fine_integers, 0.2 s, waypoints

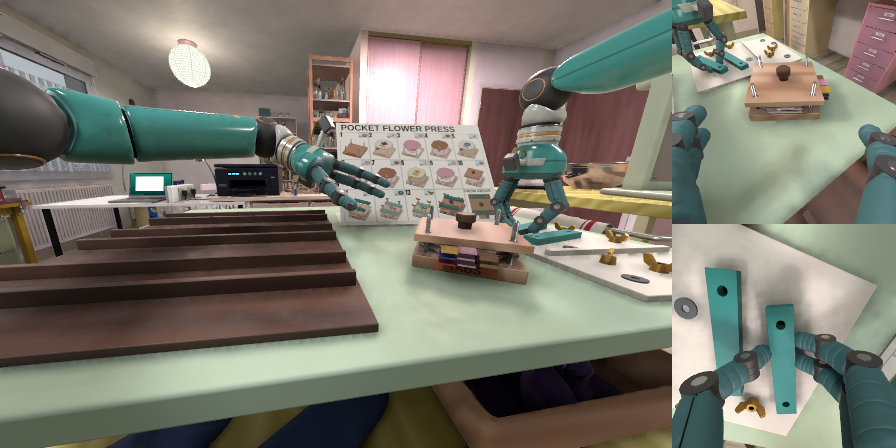R 644 -315 825, 0 -1 -100, 83 56 -1, 20, tips 0 -20 145, 12 17 146, -12 17 147. L 561 -9 888, -31 -85 -43, -93 37 -7, 126, tips 0 79 143, 12 -77 144, -12 -77 144. Base. Camera 184 9 925, 97 9 -23, 9 -100 0
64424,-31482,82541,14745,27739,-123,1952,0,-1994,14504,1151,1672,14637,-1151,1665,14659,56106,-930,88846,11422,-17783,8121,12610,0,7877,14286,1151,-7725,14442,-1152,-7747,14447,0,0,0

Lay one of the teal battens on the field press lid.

64420,-31480,82546,14745,27738,-123,372,0,-951,14133,1152,906,14371,-1152,896,14388,56101,-930,88854,11421,-17785,8122,12571,0,7869,14291,1152,-7770,14406,-1151,-7760,14438,3,-7,0
